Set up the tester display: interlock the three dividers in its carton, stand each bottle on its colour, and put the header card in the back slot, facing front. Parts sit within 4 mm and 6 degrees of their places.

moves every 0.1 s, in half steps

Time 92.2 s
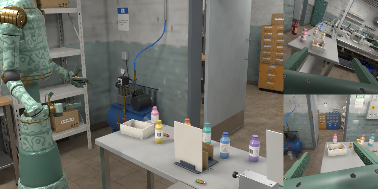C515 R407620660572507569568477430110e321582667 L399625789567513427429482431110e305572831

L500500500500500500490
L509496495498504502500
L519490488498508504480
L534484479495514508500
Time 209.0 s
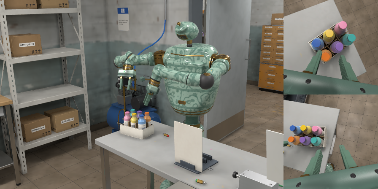C515 R468623751484588455406500534044e454593843 L504639716459591495487500599044e589600693

R535494447490474503500 L587466444499484506500
R523502464492482501500 L587472444499482506500
R516508479494488501500 L587474444499482506500
R509506491496492500500 L588476442497482506500
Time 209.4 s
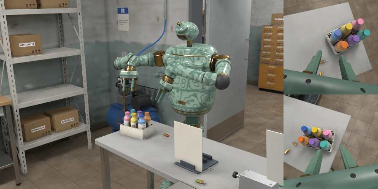C515 R472624743488585448402500522044e454596837 L522633704456589489474499597044e610599684

L590478442497482506500
R500498502500500500500 L590478442497482506500
L590478440497482506500
L590480442498484504500
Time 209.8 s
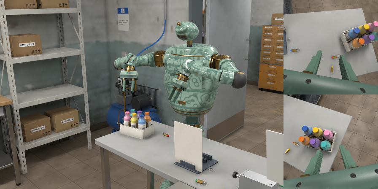C515 R472624743489585448402500521044e454596837 L542628691453586481462500592044e632597682

R502500500 L587482444498486504500
L575486453498488504500
L560492461498492502500
L543498472498494500500
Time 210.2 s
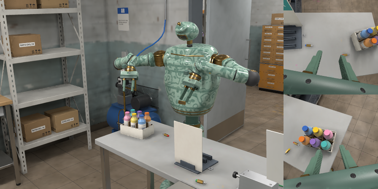C515 R473624743489585448402500521044e454596837 L557626682453585476455500589044e651596685

L530502481500496500500
L515502491
hold
L500500500
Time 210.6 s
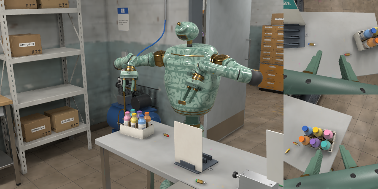C515 R473624743489585448402500521044e454596837 L559626680453585476454500589044e655595687

hold
hold
B500505493
B501515482
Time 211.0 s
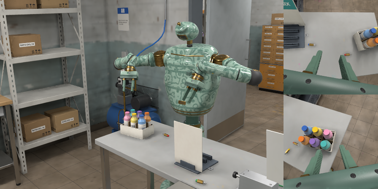C515 R472624744488585448403501523044e454596838 L558626680453585476455500589044e655595686

B501525468
R504498496 B502535457
B503542448
B504548440
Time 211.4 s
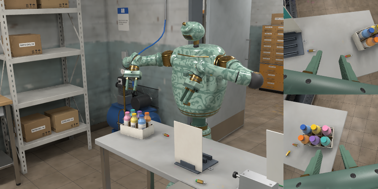C515 R477624750481585450407500536044e470596844 L553626674450585483468500595044e650595669

B505551435
B505554432
B505554432
B504551436
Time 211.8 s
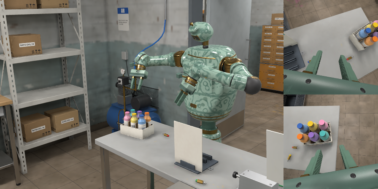C515 R485624757471585455416500554044e496596851 L544626667447585494488500599044e638595643

B504547442
B503540450
B502531460
B501522473
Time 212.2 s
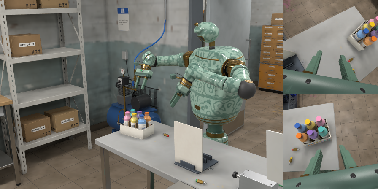C515 R490624760466585460424500565044e517596852 L537626663447585501501500600044e625595625

B500512486
hold
hold
hold
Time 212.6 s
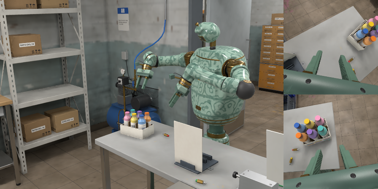C515 R491624761465585460425500567044e521596852 L536626663447585502503500600044e623595622

hold
hold
hold
hold
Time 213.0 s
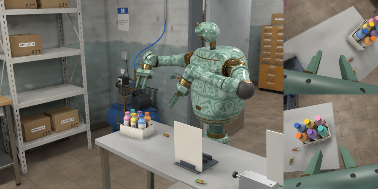C515 R491624761465585460425500567044e521596852 L536626663447585502503500600044e623595622

L503486490500506498500
L508474477500512496497
L514468455500520496500
L520468436499526494500
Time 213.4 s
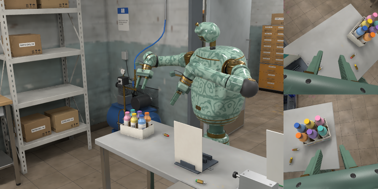C515 R491624761465585460425500567044e521596852 L538621656450586508515500599041e627593621

L523470420499530492500
L524472412499532490497
L524474408499534490500
L527476406497534490500
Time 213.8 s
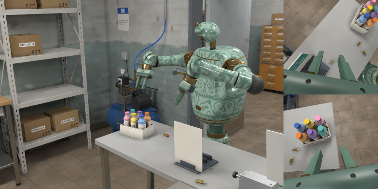C515 R491624761465585460425500567044e521596852 L543615636459589519538498592038e633589621

L529478406495534489500
L529480406495534491500
L527480406495534491500
L524482410495532491500
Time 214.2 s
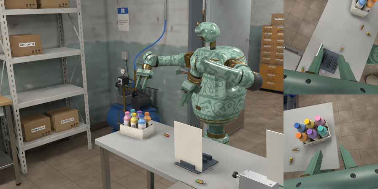C515 R491624761465585460425500567044e521596852 L549610616470592526560497580038e631585621

L521486424495526491500
L518492439495522493500
L512500455494516495500
L509504469494512495500
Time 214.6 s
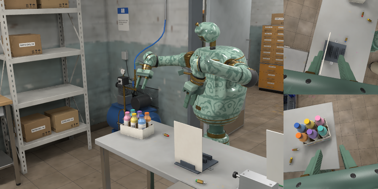C515 R491624761465585460425500567044e521596852 L552609604477593528570496571038e625580621

L505502484
L502500496
hold
L500500500
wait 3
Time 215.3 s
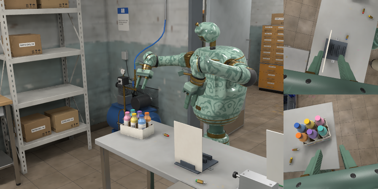C515 R491624761465585460425500567044e521596852 L553609602479594527572496569038e624580622

L500500502
hold
hold
hold
L505514494
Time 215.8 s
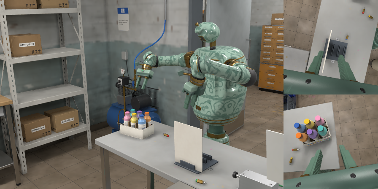C515 R491624761465585460425500567044e521596852 L552610602479594527572496569038e624580622

L509530489
L516546483
L518558478
L518570474
